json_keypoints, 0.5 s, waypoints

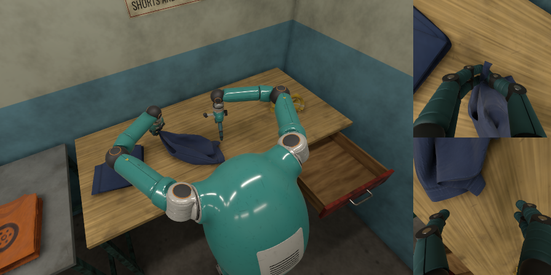R 504 -137 920, 1 -1 -100, 94 -34 1, 120, tips 0 -69 146, 12 68 147, -12 68 147. L 658 183 934, 42 1 -91, 31 -94 14, 0, tips 0 10 146, 12 -4 147, -12 -5 147. Base. Camera -338 269 1871, 63 -24 -73, -43 -90 -8
{"right": {"points": [503.8, -136.1, 1040.2, 438.7, -113.2, 919.6, 570.3, -161.2, 920.9], "thumb": [0.0, -69.4, 146.1], "index": [11.5, 67.8, 147.3], "middle": [-11.5, 67.8, 147.3]}, "left": {"points": [607.4, 182.0, 1043.3, 661.2, 173.3, 935.9, 654.9, 192.1, 933.1], "thumb": [0.0, 9.9, 145.9], "index": [11.5, -4.5, 147.0], "middle": [-11.5, -5.4, 146.9]}, "base": [0.0, 0.0, 0.000]}

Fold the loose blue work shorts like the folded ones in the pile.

{"right": {"points": [502.9, -132.0, 1029.3, 453.3, -115.6, 908.9, 553.8, -150.4, 909.7], "thumb": [0.0, -54.4, 145.8], "index": [11.5, 46.3, 146.9], "middle": [-11.5, 46.3, 146.9]}, "left": {"points": [607.5, 182.1, 1043.4, 661.2, 173.4, 936.0, 655.0, 192.2, 933.2], "thumb": [0.0, -15.2, 131.9], "index": [11.5, 14.7, 136.8], "middle": [-11.5, 13.2, 137.2]}, "base": [-0.1, 0.0, 0.000]}
